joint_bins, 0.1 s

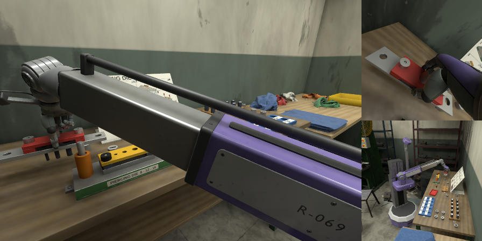R joints -75 105 264 -17 -73 34, 306 789 96, -5 3 -100, 75 66 -2, 47, tips 16 16 122, 23 80 123, 5 77 122, -8 28 65, -16 31 57. Torso joints 471. Base. Camera -104 337 323, 93 14 -33, 15 -99 0

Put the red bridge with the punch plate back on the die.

129 130 121 129 126 126 88 128 128 128 128 128 128 128 128 128 128 128 128 128 128 128 128 128 128 128
